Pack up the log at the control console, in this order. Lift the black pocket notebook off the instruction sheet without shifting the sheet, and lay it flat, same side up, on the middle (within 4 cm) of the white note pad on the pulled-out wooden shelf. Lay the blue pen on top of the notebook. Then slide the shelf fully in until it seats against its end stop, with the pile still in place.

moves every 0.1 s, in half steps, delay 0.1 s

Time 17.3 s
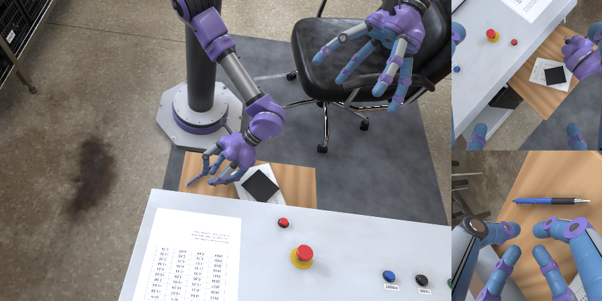C562 R508735353443575466582547467031t500475679i525500678m500525679r475500679 L587634370454567441411470535195t500610679i610500679m500390679r390500679

R486506513502508499500
R474514528502516499500
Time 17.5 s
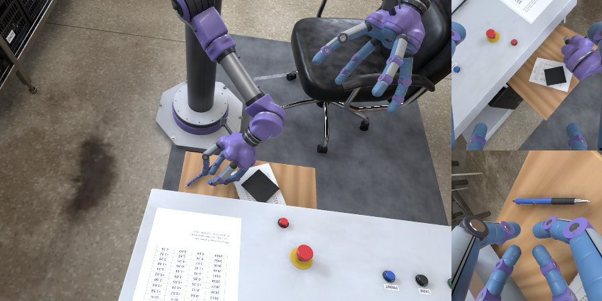C562 R508735353444575466582547467031t500475679i525500678m500525679r475500679 L587634370454567441411470535195t500610679i610500679m500390679r390500679

R466520536500520500500
R470520534500518500500
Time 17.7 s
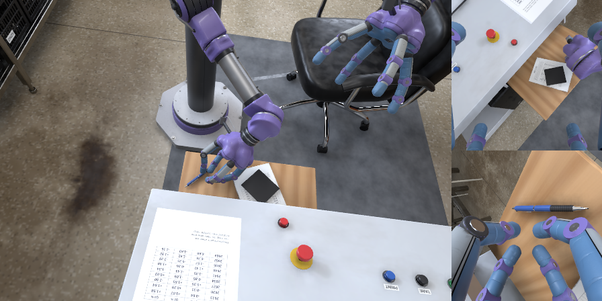C562 R505736356442576470580546463031t500475679i525500678m500525679r475500679 L587634370454567441411470535195t500610679i610500679m500390679r390500679

R478518524500514500500
R487518515500508500500
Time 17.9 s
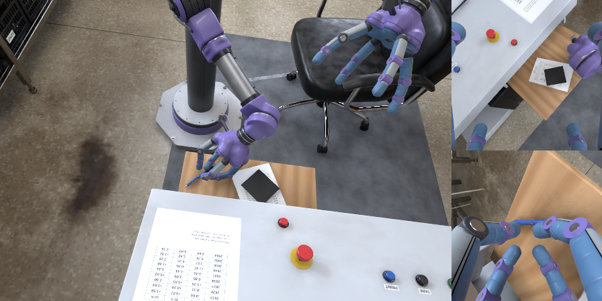C562 R502738360440576473578546457031t500475679i525500678m500525679r475500679 L587634370454567441411470535195t500610679i610500679m500390679r390500679

R494518507
R495520504
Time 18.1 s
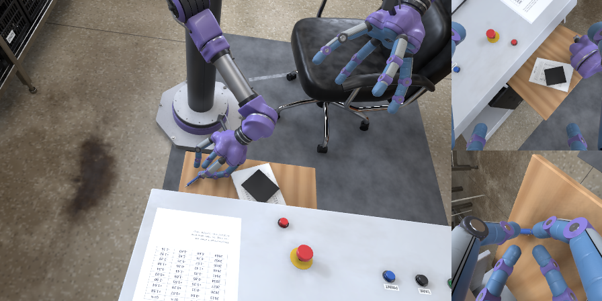C562 R500740361439576475576546454031t500475679i525500679m500525679r475500679 L587634370454567441411470535195t500610679i610500679m500390679r390500679

R498520501
R500518500
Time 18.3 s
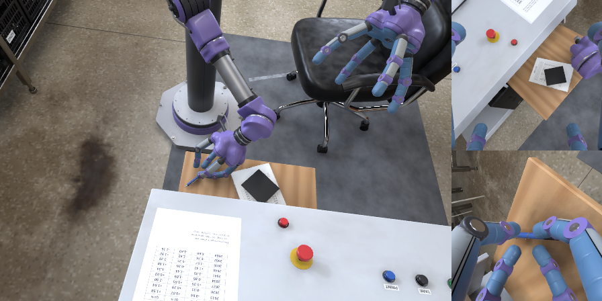C562 R500742362439576475576546454031t500475679i525500679m500525679r475500679 L587634370454567441411470535195t500610679i610500679m500390679r390500679

R500510500
hold
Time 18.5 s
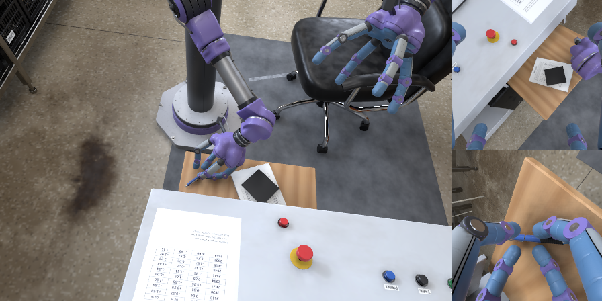C562 R500744362439575475576546454030t500475679i524500678m500524679r475500679 L587634370454567441411470535195t500610679i610500679m500390679r390500679

R498504501i502501501
Rm501502501
Rt500506500i497502501m501497501r505500500
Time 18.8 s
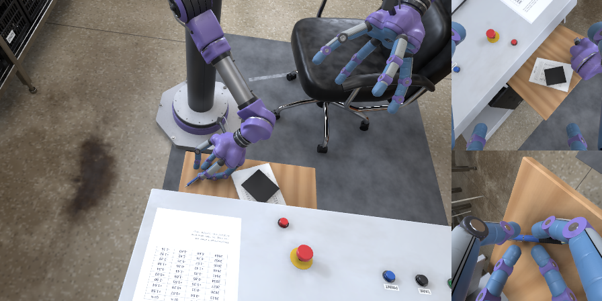C562 R500744362439576475576546454029t500475679i524499678m499523678r475500679 L587634370454567441411470535195t500610679i610500679m500390679r390500679

Ri497501501
Rt500506500i496501501m501496501r505500500
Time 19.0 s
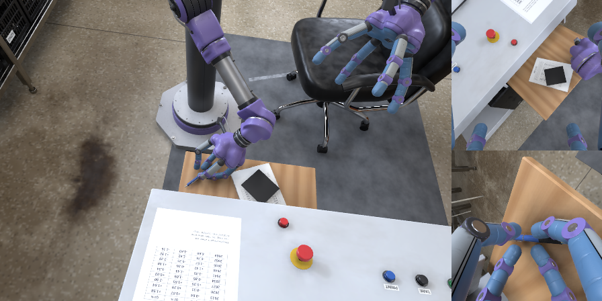C562 R500744362440576475576546454024t500478679i522499678m499522679r477500679 L587634370454567441411470535195t500610679i610500679m500390679r390500679

Rt500506500i496501500m501495500r506500500
Rt500506500i495501500m501495500r505500500
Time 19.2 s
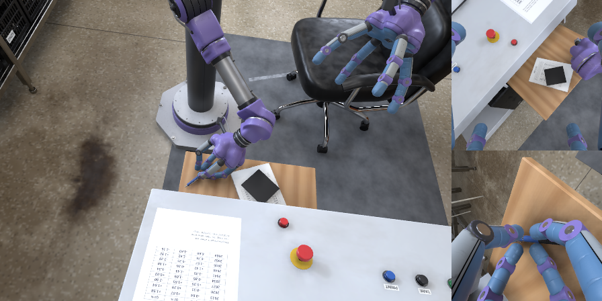C562 R500745362439576475576546454018t500481679i520499679m499519679r480500679 L587634370454567441411470535195t500610679i610500679m500390679r390500679

Rt500506500i495501500m501494500r506500500
Rt500506500i495501500m501500500r506500500
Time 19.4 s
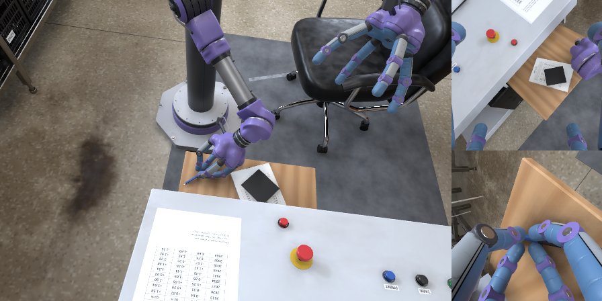C562 R500745362439576475576546454012t500485679i517499679m499517679r483500679 L587634370454567441411470535195t500610679i610500679m500390679r390500679

Rt500506499i494501499r506500499
Rt500506499i493501499m501501499r507500499
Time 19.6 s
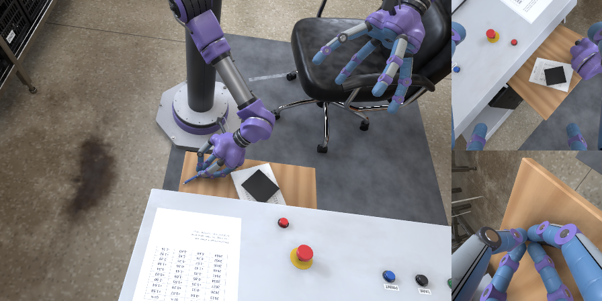C562 R500745362439576475576546454008t500489680i516499680m499517680r486500680 L587634370454567441411470535195t500610679i610500679m500390679r390500679

Ri493501499r507500499
Ri492501499r507499499
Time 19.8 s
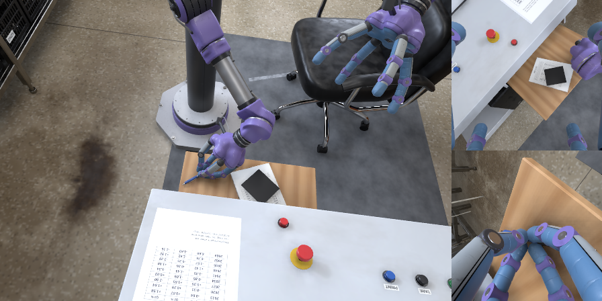C562 R500745362439576475576546454008t500491680i514500680m499518679r488501680 L587634370454567441411470535195t500610679i610500679m500390679r390500679

Ri495500497m501497498r505499497
Rt500505497i492500495m501494497r507499495
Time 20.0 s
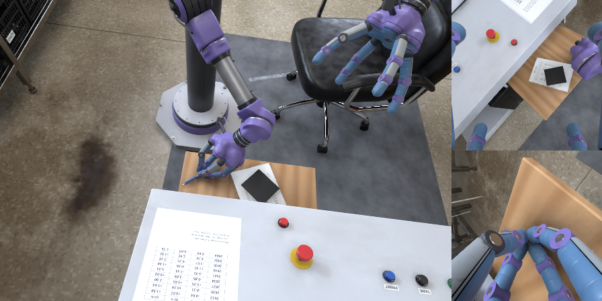C562 R500745362439576475576546454008t500490680i513500681m498518679r489501681 L587634370454567441411470535195t500610679i610500679m500390679r390500679

R500496500
R499490498t500506497m502494498r508498496
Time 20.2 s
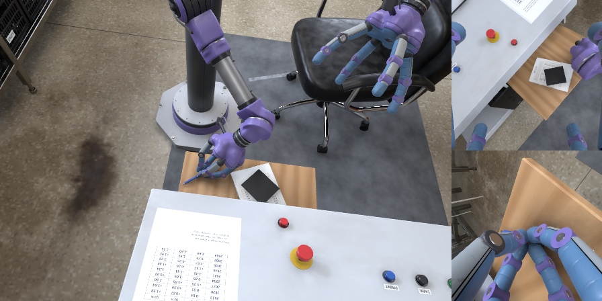C562 R500745362439576475576546454006t500491680i513500680m498517679r489502680 L587634370454567441411470535195t500610679i610500679m500390679r390500679

R500480500t500505497i492500496r507499496
R500472500i493500496
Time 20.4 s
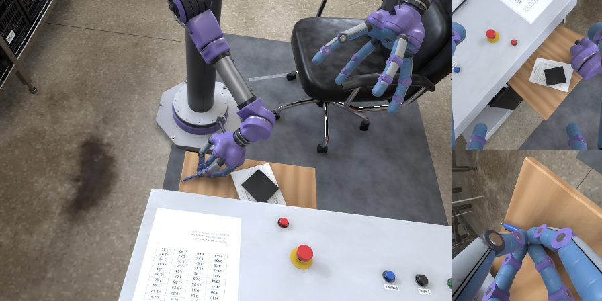C562 R500743362439576475576546454004t500492680i512501680m500515678r489502680 L587634370454567441411470535195t500610679i610500679m500390679r390500679

R501464502
R500464500
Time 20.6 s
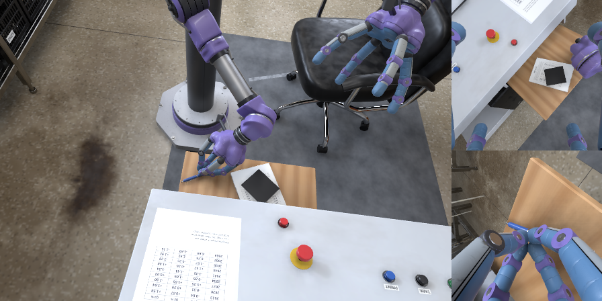C562 R500740362440576475576546454003t500492679i512501680m501514678r489502680 L587634370454567441411470535195t500610679i610500679m500390679r390500679

R500476500t500504498
Ri494500497r506499497
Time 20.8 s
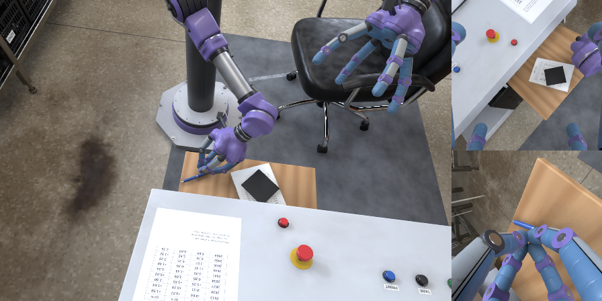C562 R500736362440576475576546454003t500492679i512501680m501514678r489502680 L587634370454567441411470535195t500610679i610500679m500390679r390500679

hold
Rt500503498
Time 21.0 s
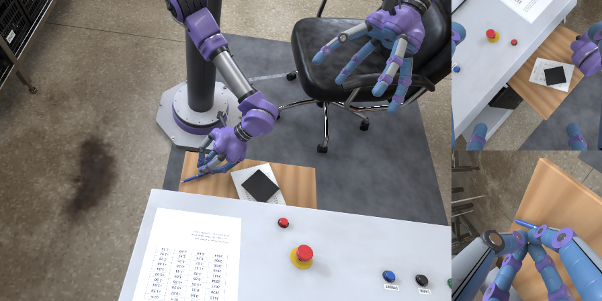C562 R500736362440576475576546454003t500492679i512501680m501514678r489502680 L587634370454567441411470535195t500610679i610500679m500390679r390500679

R500502500
R498510496502498495500t500498499i499500498m499500499r500500498
R496520491505496491500t500488500i508500499m499506500r491500499
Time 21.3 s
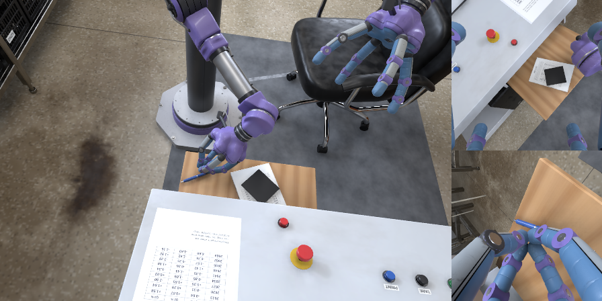C562 R500736362439576475576546454003t500492679i512501680m501514678r489502680 L587634370454567441411470535195t500610679i610500679m500390679r390500679

R494522492505496491500t500484500i514500499m499510501r484500500
R497516493504496494500t500485500m500510501
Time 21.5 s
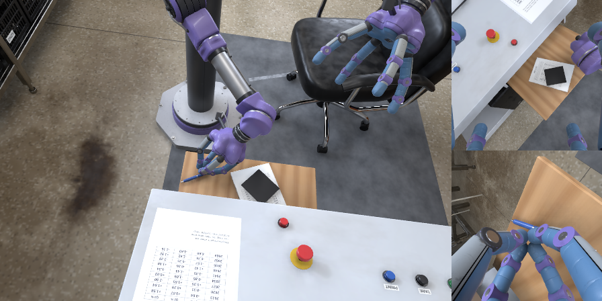C562 R499738361442578476578544456008t500488679i514501679m500515678r486502679 L587634370454567441411470535195t500610679i610500679m500390679r390500679

R498514496501498497500t500492500r492499501
R499512498t500498500
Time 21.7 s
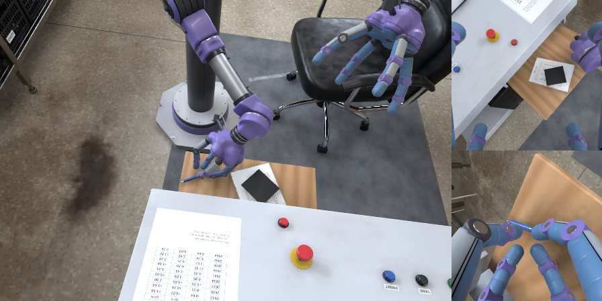C562 R499740360444579476580543458027t500476679i523501678m500522678r476502679 L587634370454567441411470535195t500610679i610500679m500390679r390500679

R500512500i501499500
R500512500i500499500
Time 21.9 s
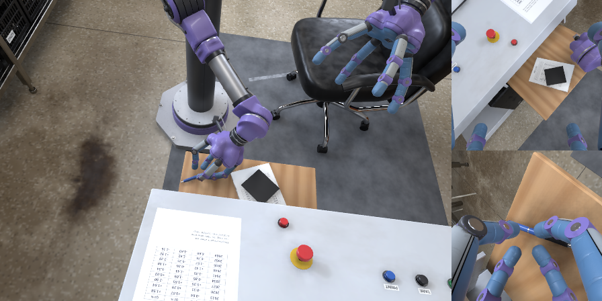C562 R499741360444580476580543458032t500473679i526501679m500525679r474501679 L587634370454567441411470535195t500610679i610500679m500390679r390500679

R500514500r501499499
R500512500t500501500i499500500
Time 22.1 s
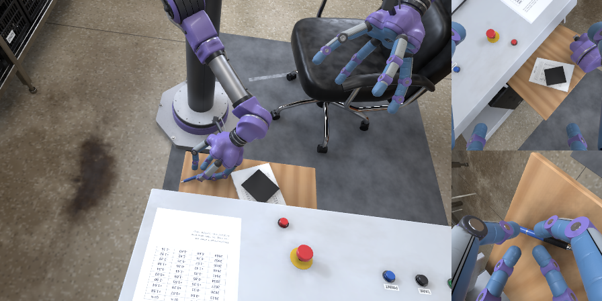C562 R499743360444580476580543458032t500474679i526500679m500525679r474501679 L587634370454567441411470535195t500610679i610500679m500390679r390500679

R500512500
R500512500
